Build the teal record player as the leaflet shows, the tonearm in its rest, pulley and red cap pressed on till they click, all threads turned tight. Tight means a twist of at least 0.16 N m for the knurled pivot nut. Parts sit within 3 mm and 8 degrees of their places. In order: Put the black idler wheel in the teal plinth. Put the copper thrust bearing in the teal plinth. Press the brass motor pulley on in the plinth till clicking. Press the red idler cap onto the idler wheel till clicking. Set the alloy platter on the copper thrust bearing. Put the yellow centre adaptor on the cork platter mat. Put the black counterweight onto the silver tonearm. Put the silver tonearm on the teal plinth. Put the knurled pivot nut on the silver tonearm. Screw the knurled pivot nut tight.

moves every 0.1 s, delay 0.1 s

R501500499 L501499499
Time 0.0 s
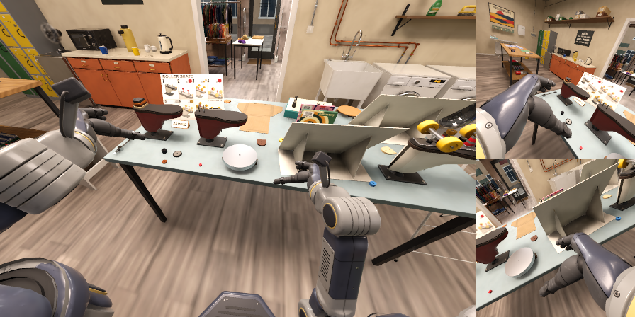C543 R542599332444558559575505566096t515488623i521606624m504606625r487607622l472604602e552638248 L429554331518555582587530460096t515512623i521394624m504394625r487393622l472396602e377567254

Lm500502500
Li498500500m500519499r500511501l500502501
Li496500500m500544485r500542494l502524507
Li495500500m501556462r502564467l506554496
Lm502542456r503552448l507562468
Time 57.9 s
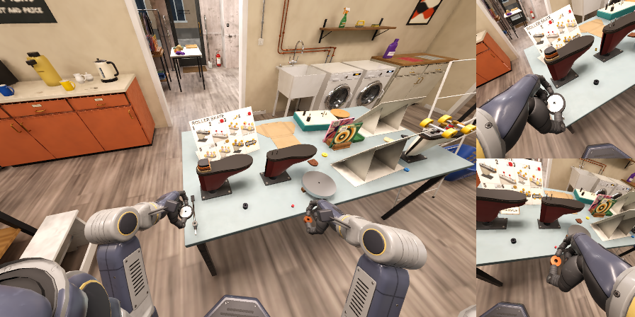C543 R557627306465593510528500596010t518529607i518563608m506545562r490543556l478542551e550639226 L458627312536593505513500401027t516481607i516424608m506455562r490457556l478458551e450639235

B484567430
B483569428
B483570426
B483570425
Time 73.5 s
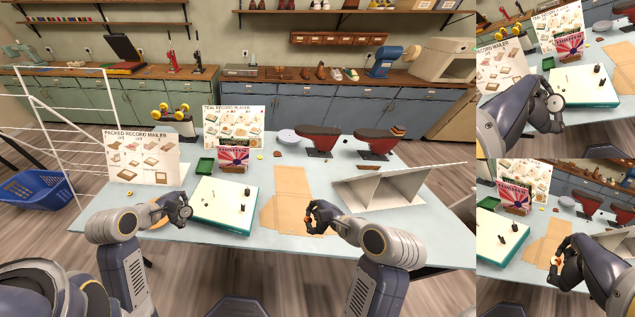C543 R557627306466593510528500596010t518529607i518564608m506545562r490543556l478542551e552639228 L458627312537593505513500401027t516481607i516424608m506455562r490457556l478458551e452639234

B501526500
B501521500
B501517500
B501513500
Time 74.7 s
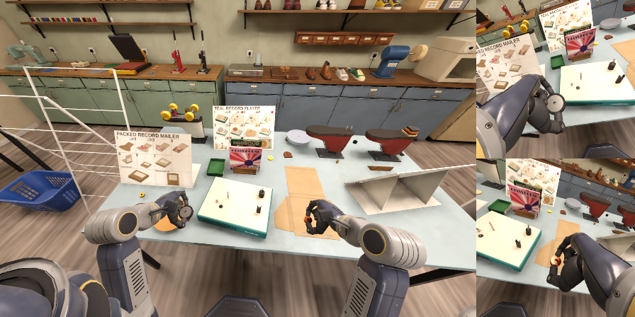C543 R557627306465593510528500596010t518529607i518564608m506545562r490543556l478542551e553639228 L458627312536593505513500401027t516481607i516424608m506455562r490457556l478458551e453639234

hold
hold
R491502505500499500500
R481505512500497500500
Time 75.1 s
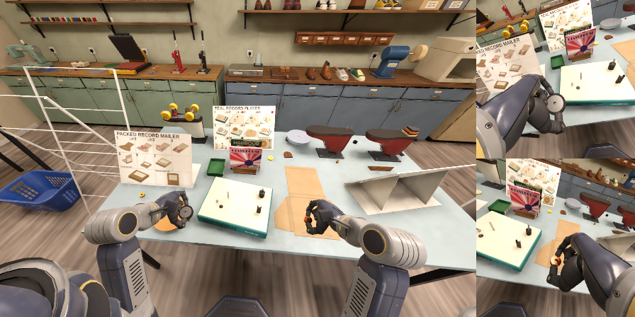C543 R556627306466593510528500596010t518529607i518564608m506545562r490543556l478542551e553639228 L458627312537593505513500401027t516482607i516425608m506455562r490457556l478458551e453639234

R472507519500495500500
R466508524500495500500
R462510527501494500500
R461510527501494500500
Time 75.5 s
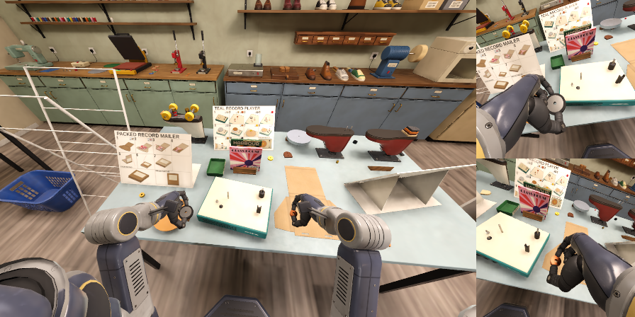C543 R545630314465593507522501598010t518529607i518564608m506545562r490543556l478542551e554639231 L458627312537593505513500401027t516482607i516425608m506455562r490457556l478458551e453639235

R460510527500494500500
R460510527500494500500
R461510527501494500500
R461510527501494500500
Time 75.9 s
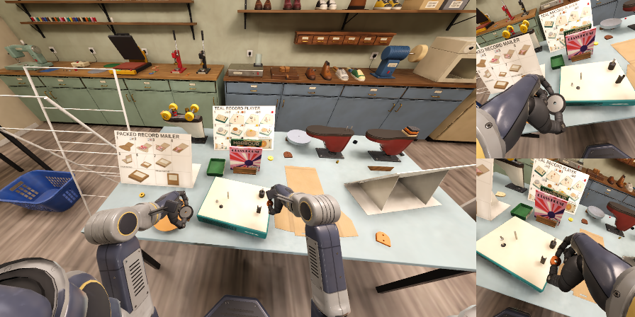C543 R528635326465594504512501599010t518529606i518564608m506545562r490543556l478542551e553639240 L458627312537593505513500401027t516482607i516425608m506455562r490457556l478458551e453639234

R461510527501494500500
R461510527501494500500
R461510527501494500500
R461510528501494500500
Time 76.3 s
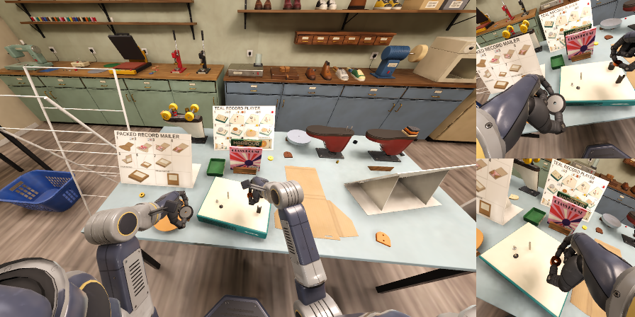C543 R508640339465594500501500600010t518529606i518564608m506545562r490543556l478542551e548636253 L458627312537593505514500401027t516482607i516425608m506455562r490457556l478458551e453639234

R462510528501494500500
R464511526500494500500
R473516519500495501500
R483520512501497501500
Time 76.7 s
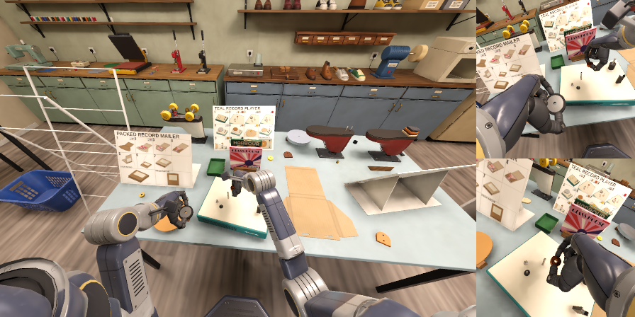C543 R492646351466594497492501600010t518529606i518564608m506545562r490543556l478542551e543632263 L458627312537593505514500401027t516482607i516425608m506455562r490457556l478458551e454639234

R493521505
R499518500
R502511498
hold
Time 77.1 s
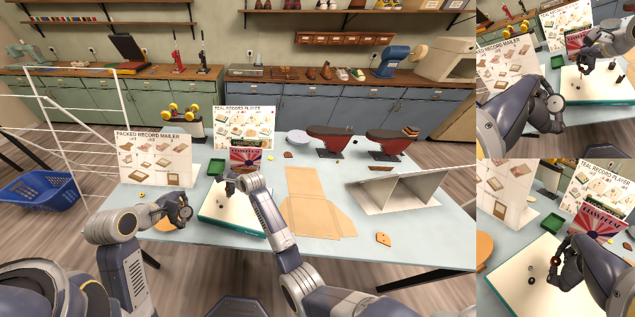C543 R488654353466594496490500600010t518529606i518564608m506545562r490543556l478542551e543632263 L458627312537593505513500401027t516482607i516425608m506455562r490457556l478458551e454639234

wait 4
R501499499
hold
hold
hold
R500501499501500499500
